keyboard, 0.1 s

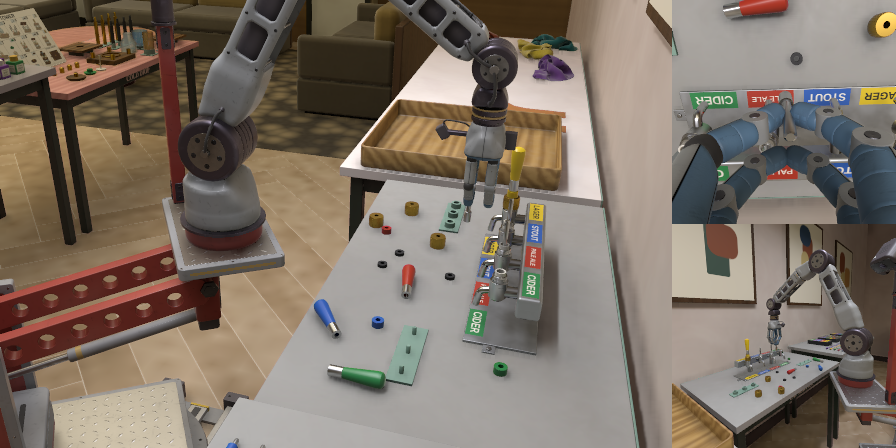R 276 507 1131, 1 100 1, 29 -1 96, 2, tips 18 -6 147, 18 12 147, -18 7 146, -18 -4 146. Base. Camera 700, 1 45 89, 100 -2 0

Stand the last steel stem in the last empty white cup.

> d3 r2 s28 x2
